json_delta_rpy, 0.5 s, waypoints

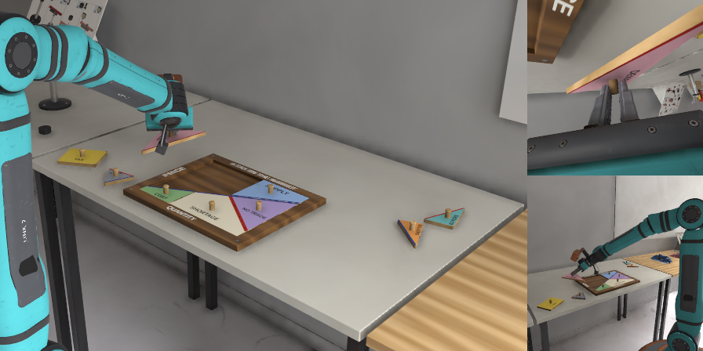R 585 457 95, 34 71 -61, -90 44 0, 12. Base. Camera -124 -1105 776, 48 76 -43, 85 -53 1

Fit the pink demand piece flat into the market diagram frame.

{"arm": {"position": {"x": 22.7, "y": -51.7, "z": 7.9}, "rotation": {"roll": -4.7, "pitch": 1.9, "yaw": -36.0}, "grip": 0.00}}
